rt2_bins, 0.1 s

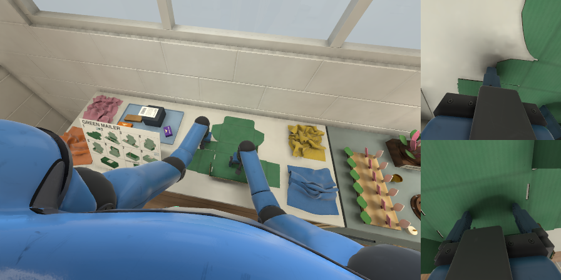R 466 -67 15, 0 0 -100, 4 -100 0, 94. L 556 171 13, 0 0 -100, 3 -100 0, 0. Base. Head 13 60. Camera 91 17 906, 49 12 -86, 23 -97 0

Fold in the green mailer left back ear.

0 128 128 128 128 128 128 0 127 128 132 126 128 128 255 128 128 128 128 128
